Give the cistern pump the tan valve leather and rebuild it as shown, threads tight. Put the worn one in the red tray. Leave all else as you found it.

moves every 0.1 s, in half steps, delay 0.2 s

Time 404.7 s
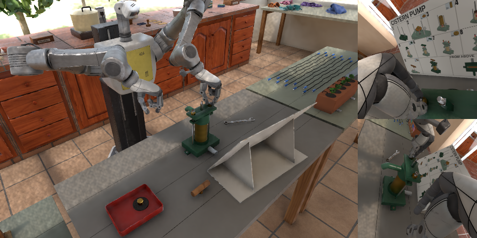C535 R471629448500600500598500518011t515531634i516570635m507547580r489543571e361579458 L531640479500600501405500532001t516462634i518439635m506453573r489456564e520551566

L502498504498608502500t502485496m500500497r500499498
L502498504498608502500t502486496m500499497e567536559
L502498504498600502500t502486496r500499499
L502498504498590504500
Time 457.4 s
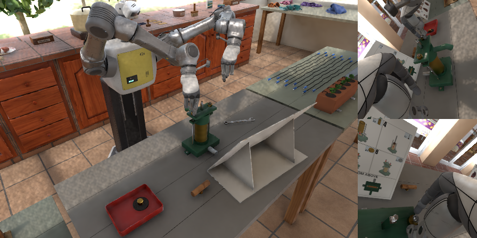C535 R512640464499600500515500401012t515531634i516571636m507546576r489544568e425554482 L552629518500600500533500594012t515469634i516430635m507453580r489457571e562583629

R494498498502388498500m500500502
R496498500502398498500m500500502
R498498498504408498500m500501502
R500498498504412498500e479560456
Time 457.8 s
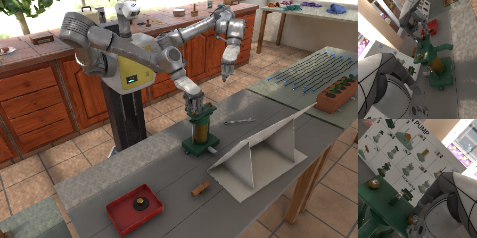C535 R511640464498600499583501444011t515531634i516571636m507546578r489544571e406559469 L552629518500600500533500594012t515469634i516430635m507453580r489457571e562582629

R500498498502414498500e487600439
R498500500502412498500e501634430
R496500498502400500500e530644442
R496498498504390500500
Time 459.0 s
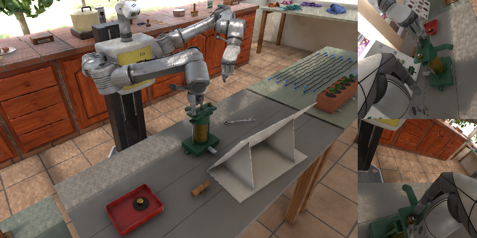C535 R512640463501600501505499600011t515531634i516570636m507547580r489544571e431599459 L552629518500600500533500594012t515469634i516430635m507453580r489457571e562582629

R496498500500498500500i500498500
Rt500504500i500495500
R498498500500500500500i500495500
R498498500500504500500i501494500
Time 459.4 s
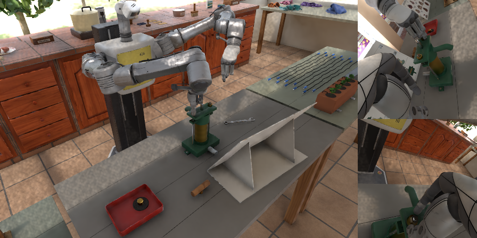C535 R511640463500600500503500600011t515531634i517570636m507547580r489544571e432599460 L552629518500600500533500594012t515469634i516430635m507453580r489457571e562582629

Rt501503501i501494500
Rt501503501i501494500
R496498500500508500500t501504500i500499499
R496500500500520500500t500503499i500495499
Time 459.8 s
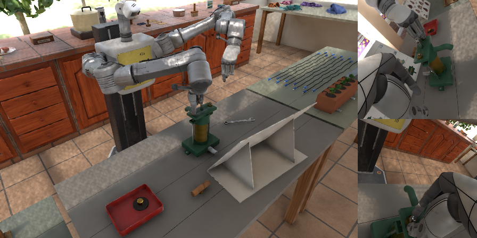C535 R512640464500600500504500600004t516535634i517564636m507547580r489544571e432599460 L552629518500600500533500594012t515469634i516430635m507453580r489457571e562582629

R494500500500534500500t501508497i501490497m500500498r500500499
R494498500500550500500t501513496i502485495m500500496r500500497e450492478
R496498498500574498500t501515495i503484494
R496498498500596498500t501515495i503484494m500500497r500500497e404470471
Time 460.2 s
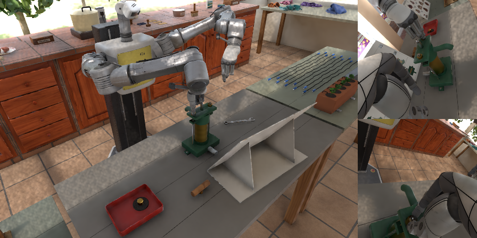C535 R512640464499600500517500599002t516536634i517562636m507547580r489544571e428598458 L552629518500600500533500594012t515469634i516430635m507453580r489457571e562582629

R494500498500608498500t501515495m500500497r500500497
R494498500500610498500t501515495m500500497r500500497
R494498500500606498500t501515495m500500497r500500497e429426510
R496500502500602496500t501515495m500500497r500501497e452410526
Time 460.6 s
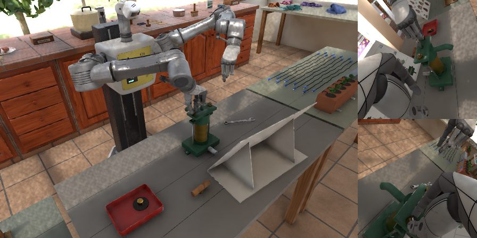C535 R512640463498600500571501570001t516537634i518561636m507547575r489544567e410592453 L552629518500600500533500594012t515469634i516430635m507453580r489457571e562583629

R494498502500598496500t501514495m500500497r500501497e477408538
R494498504500594498500t501515495m500500497r500501497
R494500504500594498500t501515495m500500497
R496500504498602498500t501514496m500501497r500501498
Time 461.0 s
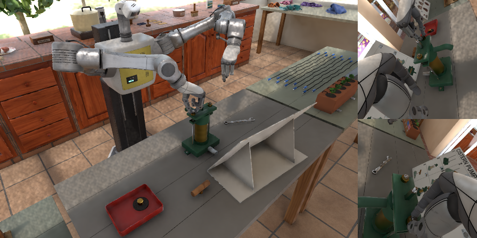C535 R512640463499600500600501504001t516537634i518561636m507547572r489545563e399575458 L552629518500600500533500594012t515469634i516430635m507453580r489457571e562582629

R496500504498608500500t501514496e559466534
R498500504498610500500t501514496r500502499
R498500504498610500500t501514496e592468553
R498500504498610502500t501514495
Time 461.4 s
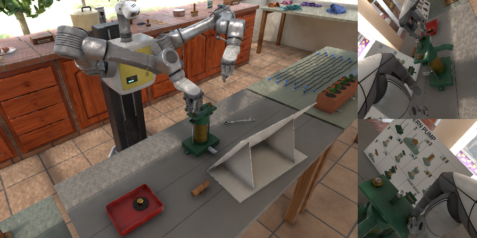C535 R511640463500600502578501438001t516538634i518562636m507548568r489546560e405565464 L552629518500600500533500594012t515469634i516430635m507453580r489457571e562582629

R498498504498610502500t501514495
R498500504498610504500t501514495e609494566
R500500504498610504500t501514495
R500498504498610504500t501515495e606512572
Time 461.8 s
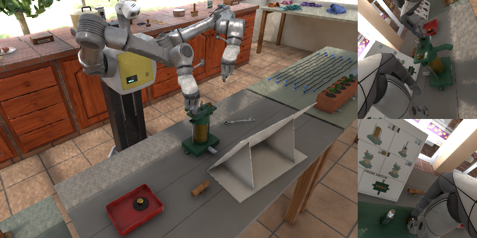C535 R511640463502600501512501401001t516538634i518561636m507549568r489547560e422560474 L552629518500600500533500594012t515469634i516430635m507453580r489457571e562582629

R500498502498610502500t501514495
R498500502498610502500t501515495e593536563
R498500504500590502500t501514496e576536552
R500498504500550502500t501515495
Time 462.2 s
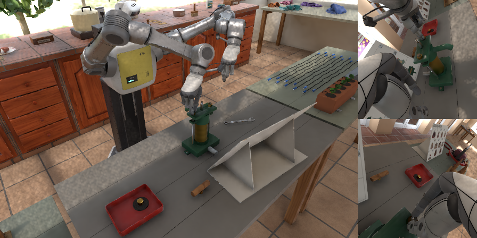C535 R511640463501600500439501421001t516538634i518561636m507549568r489547560e441561487 L552629518500600500533500594012t515469634i516430635m507453580r489457571e562582629

Rt501514496
Rt501513496
Rt501513496
Rt501507498i501491497
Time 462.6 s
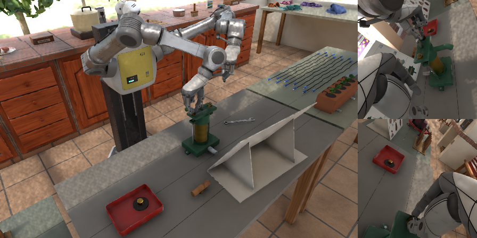C535 R511640463500600500412500453001t517538634i518562636m507548568r489547560e450565493 L552629518500600500533500594012t515469634i516430635m507453580r489457571e562583629

R498500502500498500500t500501500i500499500
Rt500499500i500501500
hold
R498500500500480500500t500499500i500500499
R498500500500436500500t500499500i500500499
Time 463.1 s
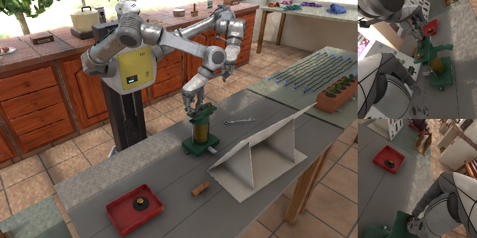C535 R511640463500600500412500452003t516537634i518564637m507549568r489547560e450565493 L552629518500600500533500594012t515469634i516430635m507453580r489457571e562583629

R496500500500400500500t499496500i499504500e440456475
R496498502500386498500t499493500i499507500m500499505r500498505
R496498500500382498500i499507499m500499504r500497507
R496498500502382498500t499497500i499503499m500499508r500497507e405482441
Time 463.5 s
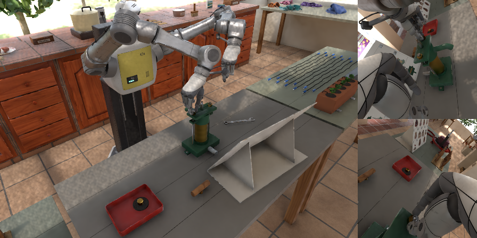C535 R512640463500600500437499422006t516536634i517566636m507548568r489547560e444560491 L552629518500600500533500594012t515469634i516430635m507453580r489457571e562582629

R496498500502382498500t500501500i500499500m500500505r500499506
R496496500502382498500i500498500m500501504
R496498500502382498500m500500502r500500503e400528427
R494498500502384498500m500500502
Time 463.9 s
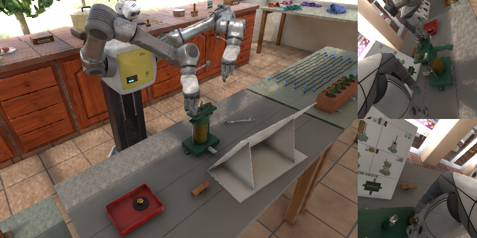C535 R512640463499600500516500401013t515530634i516572635m507547575r489544568e424555480 L552629518500600500533500594012t515469634i516430635m507453580r489457571e562582629

R496498500502388498500m500500502e424538446
R496498498502400496500m500500502
R498498496504410496500m500500502
R498498496502414498500e479558458
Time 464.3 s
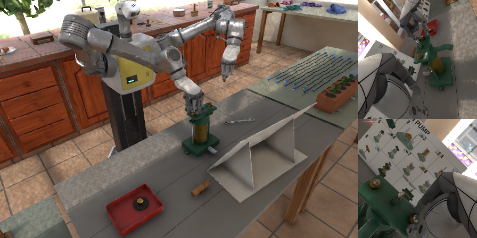C535 R511640464498600500583501445011t515532634i517570635m507547578r489544571e406560468 L552629518500600500533500594012t515469634i516430635m507453580r489457571e562583629

R500496498502414498500e490596443
R498498498502412500500e505630435
R496500498502400500500e532640445
R496500498504388500500
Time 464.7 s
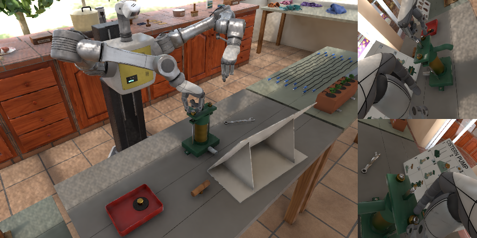C535 R512640464499600499600501505011t515532634i517570635m507547579r489544571e400572459 L552629518500600500533500594012t515469634i516430635m507453580r489457571e562582629

R498498500504384502500
R498498504502382502500
R498498504502380502500e631540540
R498500504502388504500e633516556
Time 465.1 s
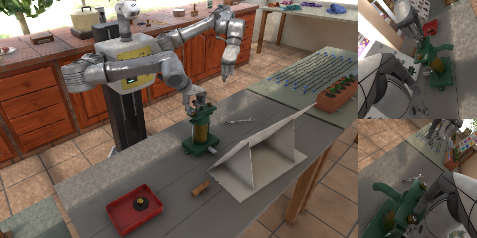C535 R511640463500600499570501572011t515532634i517570635m507547580r489544571e410595452 L552629518500600500533500594012t515469634i516430635m507453580r489457571e562582629

R498498504502428504500
hold
hold
hold
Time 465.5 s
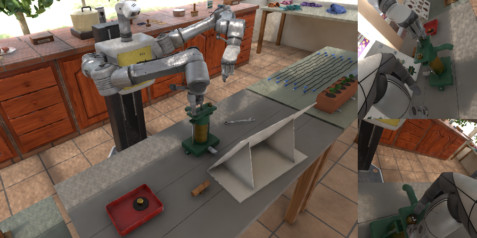C535 R512640463501600500505500600011t515532634i517570635m507547580r489544571e431599459 L552629518500600500533500594012t515469634i516430635m507453580r489457571e562582629

R496500500500498500500t500502500
Rt501505500i500496500
R498498502500500500500
R496498502500504500500t501505500i500496500
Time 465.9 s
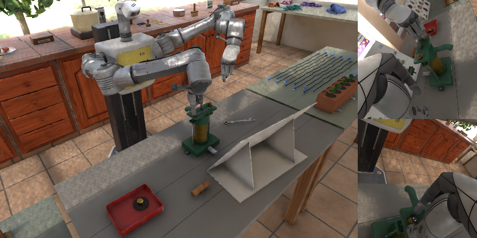C535 R511640463500600500503500600011t515532634i517570635m507547580r489544571e432599460 L552629518500600500533500594012t515469634i516430635m507453580r489457571e562582629

R496498500500502500500t501504500i501495500
Rt500499500
R496498502500508500500t500499500
R496498502500520500500t500506498i500496498
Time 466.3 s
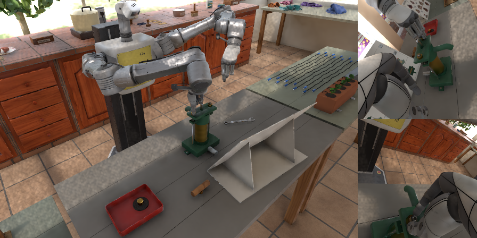C535 R512640463500600500504500600004t516537635i517565635m507547580r489544571e432600460 L552629518500600500533500594012t515469634i516430635m507453580r489457571e562582629

R496498500500536500500t502513496i501492497m500500497r500500497e469494484
R496498498500550500500t502518495i501489496
R496498500500574498500t502516495m500500496r500500497e424480472
R494498500500596498500t502514495i502489496m500500497r500500497
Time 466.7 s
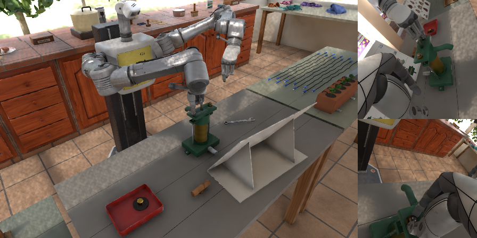C535 R512640464499600500517500599002t516537634i517563635m507547579r489544570e428599458 L552629518500600500533500594012t515469634i516430635m507453580r489457571e562582629

R494498502500608498500t501514495m500500497r500500497
R496498502500610498500t501514495m500500497r500500497e411444493
R496498502500606498500t501513496m500500497r500501497
R496498504500602496500t501514496m500500497r500501497e452414524
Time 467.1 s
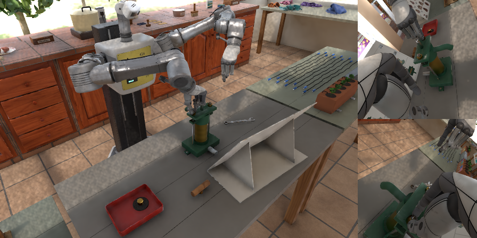C535 R512640463498600500571501570000t517539634i517563635m507548575r489544566e410593453 L552629518500600500533500594012t515469634i516430635m507453580r489457571e562582629

R496498504500598496500t501514496m500500497r500501497e477410536
R496498504500594496500t501514495m500500497
R498498504500594498500t501514495m500500497r500501498
R498500504498600498500t501513495m500501498
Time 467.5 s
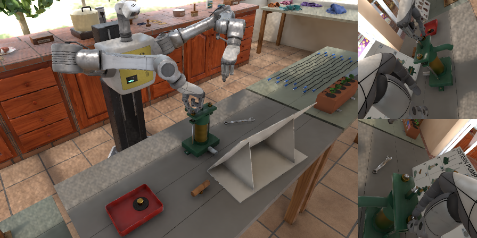C535 R511640463499600500600501504000t517539634i518563635m507548571r489545562e399576457 L552629518500600500533500594012t515469634i516430635m507453580r489457571e562582629

R500500504498608500500t501513496r500502499e559466534
R500498504498610500500
R500498504498610500500e592468551
R500498502496610500500
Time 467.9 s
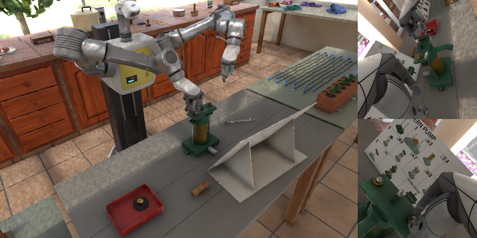C535 R511640463500600502579501438001t517539634i518563635m507548568r489546560e405567463 L552629518500600500533500594012t515469634i516430635m507453580r489457571e562582629

R500498502496610502500e607482564
R500498502498610502500
R500498502498610502500e606502570
R500498500498612504500e604510572
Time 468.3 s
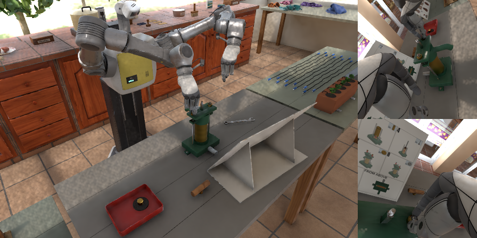C535 R511640463501600501512501401001t517539634i518563635m507549568r489547560e422561473 L552629518500600500533500594012t515469634i516430635m507453580r489457571e562582629

R500498500498610504500
R498500500498610502500e593530565
R498498500498590502500e577526564
R498498502498550502500
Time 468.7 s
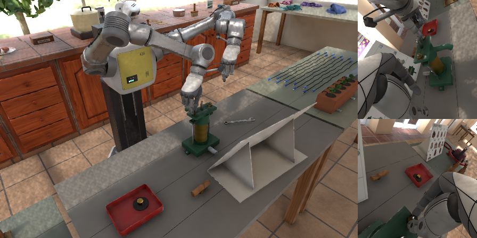C535 R511640464501600500439501421001t517539634i518563635m507549568r489547560e441562486 L552629518500600500533500594012t515469634i516430635m507453580r489457571e562582629

hold
hold
hold
Rt501507498i501493498
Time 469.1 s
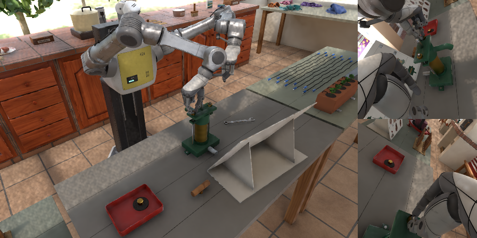C535 R511640464500600499412500452001t517539634i518563635m507549568r489547560e450565494 L552629518500600500533500594012t515469634i516430635m507453580r489457571e562582628

R498498500500498500500t500501500i500499500
Rt500499500i500501500
R498498500500494500500
R496500500500460500500t500499500i500501500
R496500500500418498500t500499500e452462482
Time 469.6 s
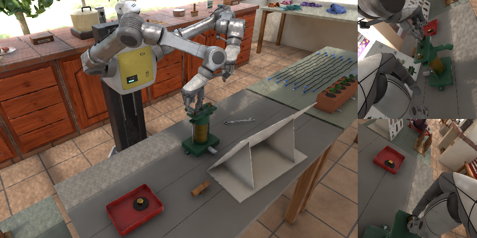C535 R512640464500600499412500452003t516538634i517565635m507549568r489547560e451565494 L552629518500600500533500594012t515469634i516430635m507453580r489457571e562582629

R494498500502394498500t500496500i500503500
R494496500502390498500t500496499i500503499
R496498500500390498500t500496499i500504499e416474450
R498498500500390498500i500501500m500500502r500499502
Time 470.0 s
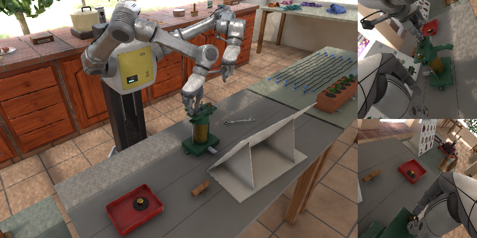C535 R512640463500600500444500417006t516536634i517567635m507549568r489547560e442558490 L552629518500600500533500594012t515469634i516430635m507453580r489457571e562582629

R498498502502390498500t499498501i499500501m500499506r500497506e407500437
R496498502502388498500t500499501m499500506r500497507
R494498500502388498500i499500500m499499504r500498507e404528429
R494498500502390498500m500500502r500499505
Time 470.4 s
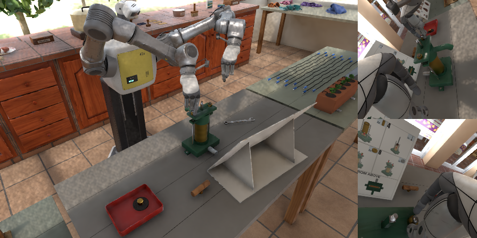C535 R512640463499600500519500402011t516532634i517569635m507548570r489546563e424555480 L552629518500600500533500594012t515469634i516430635m507453580r489457571e562582629

R496498498502392498500m500500502e426536448
R496498498502394498500m500500502r500500502
R498496498504402496500m500500502
R500496500504410496500m500500502e481562455
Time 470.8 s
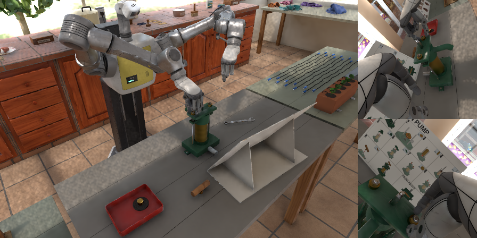C535 R511640464498600500583501444011t515532634i516570635m507548575r489543570e406560468 L552629518500600500533500594012t515469634i516430635m507453580r489457571e562582629

R500496500502412498500m500500502e491606436
R498498498502404500500m500500502e509636433
R496500496504410500500m500500502
R496498500504444498500m500500502
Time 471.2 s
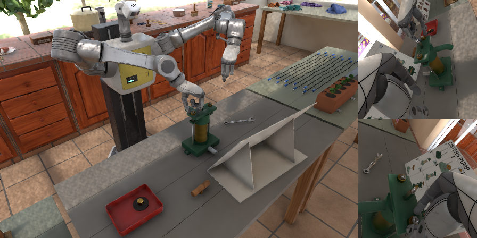C535 R512640464499600499600501507011t515532634i516570635m507547577r489544571e400572459 L552629518500600500533500594012t515469634i516430635m507453580r489457571e562582629

hold
hold
hold
R498500500502498502500t500503500i500499500
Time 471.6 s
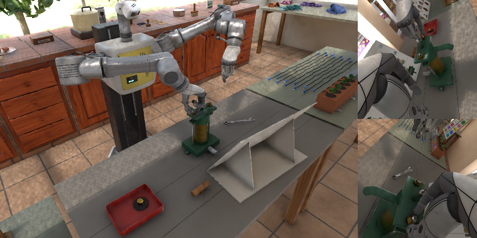C535 R512640463501600500588500547011t515532634i516570635m507547579r489544571e403587453 L552629518500600500533500594012t515469634i516430635m507453580r489457571e562582629

Rt501505500i500496500
R498500500500500500500t501505500
R498498502498504500500t501505500i501496500
Rt500502500i500496500
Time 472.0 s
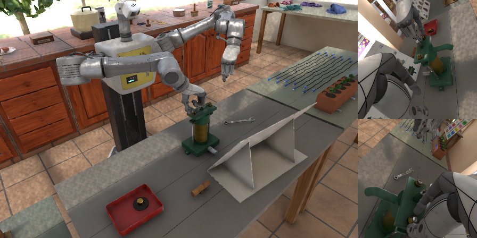C535 R511640463500600501588500548008t516534634i516569635m507547580r489544571e403587453 L552629518500600500533500594012t515469634i516430635m507453580r489457571e562582629

Rt500499500i500496500
R498498500500508500500i500496500
R498498500500520500500t500505498i500498499
R496498500500534498500t501511497i501495498m500500499r500500498
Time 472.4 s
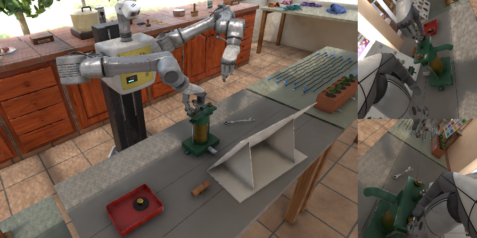C535 R511640464499600500588500547004t516536635i517564636m507547580r489544571e403587453 L552629518500600500533500594012t515469634i516430635m507453580r489457571e562582629

R496498500500548498500t501510498i501494498m500500497r500500497
R496498500500568500500t501509498i501493498r500500497e486436525
R498498502500582500500t500509497i501492497m500500497r500500497
R498500502498592500500t501510497i502490497m500500497r500500497
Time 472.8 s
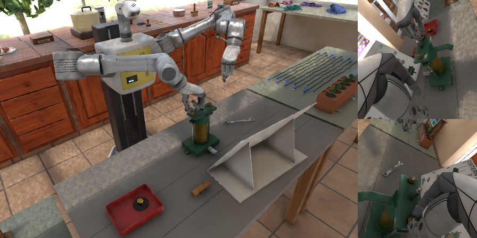C535 R511640463500600500597500525002t516538634i517563635m507547579r489544569e400582454 L552629518500600500533500594012t515469634i516430635m507453580r489457571e562582629

R498500502498596498500t501512496i502489496m500500497r500500497
R498500502498600498500t501513496i502488496m500500497r500501497e542468529
R498500502498604500500t501514496i502487496m500500497r500501497
R498498502498606500500t501514496m500500497r500501497e580468544
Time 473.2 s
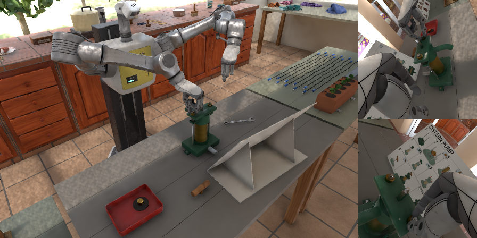C535 R511640463499600501593501464001t516538634i518563635m507548575r489544566e401570460 L552629518500600500533500594012t515469634i516430635m507453580r489457571e562582629

R498498502498606500500t501514496i502487495m500500497
R498500502498604502500t501514495m500500497r500501498e599476557
R498500502498604502500t501514495m500500497
R498498502498606504500t501515495i501488496m500501498r500501499
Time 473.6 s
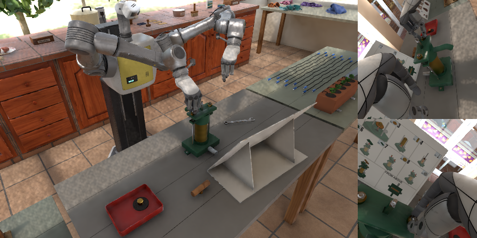C535 R511640463501600501544501410001t516538634i518562635m507548571r489545562e414563468 L552629518500600500533500594012t515469634i516430635m507453580r489457571e562583629

R498498502498606504500t501515495r500501499e604502568
R498498502498606504500t501515496
R498498502498606502500t501515495e591526559
R496502502500604502500t501514495e589526567
